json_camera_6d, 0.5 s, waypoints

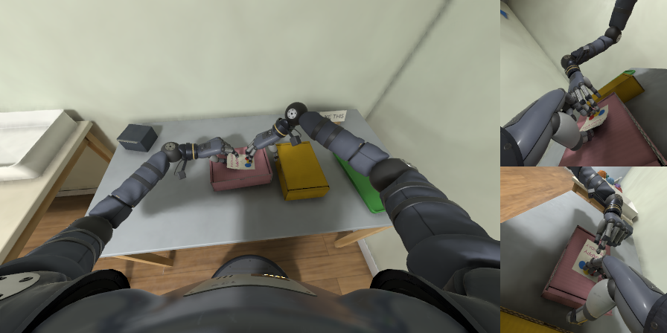R 52 -29 681, 3 64 77, -100 5 0, 88, tips 15 -5 124, 21 99 125, 4 98 124, -13 99 122, -27 96 107. L -70 -32 669, 65 31 69, -73 51 46, 17, tips 14 -24 124, 16 -67 125, 6 -44 68, -10 -41 61, -22 -40 55. Base. Head 0 55. Camera 1391, 0 -57 -82
{"right": {"position": [0.052, -0.029, 0.681], "rotation": [0.037, 0.765, -0.643, -0.999, 0.049, 0.000], "gripper": 0.088, "thumb": [0.015, -0.005, 0.124], "index": [0.021, 0.099, 0.125], "middle": [0.004, 0.098, 0.124], "ring": [-0.013, 0.099, 0.122], "little": [-0.027, 0.096, 0.107]}, "left": {"position": [-0.070, -0.032, 0.669], "rotation": [0.212, 0.804, -0.556, -0.726, 0.511, 0.461], "gripper": 0.017, "thumb": [0.014, -0.024, 0.124], "index": [0.016, -0.067, 0.125], "middle": [0.006, -0.044, 0.068], "ring": [-0.010, -0.041, 0.061], "little": [-0.022, -0.040, 0.055]}, "base": [0.000, 0.000, 0.000], "head": [0.000, 0.960]}

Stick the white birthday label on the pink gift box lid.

{"right": {"position": [0.054, -0.025, 0.686], "rotation": [0.035, 0.759, -0.650, -0.998, 0.065, 0.022], "gripper": 0.089, "thumb": [0.015, -0.005, 0.124], "index": [0.021, 0.099, 0.125], "middle": [0.004, 0.100, 0.126], "ring": [-0.013, 0.099, 0.122], "little": [-0.027, 0.099, 0.106]}, "left": {"position": [-0.079, -0.032, 0.669], "rotation": [0.212, 0.803, -0.557, -0.726, 0.511, 0.460], "gripper": 0.024, "thumb": [0.016, -0.017, 0.125], "index": [0.015, -0.067, 0.125], "middle": [0.007, -0.043, 0.073], "ring": [-0.010, -0.041, 0.066], "little": [-0.021, -0.039, 0.058]}, "base": [0.000, 0.000, 0.000], "head": [-0.001, 0.960]}
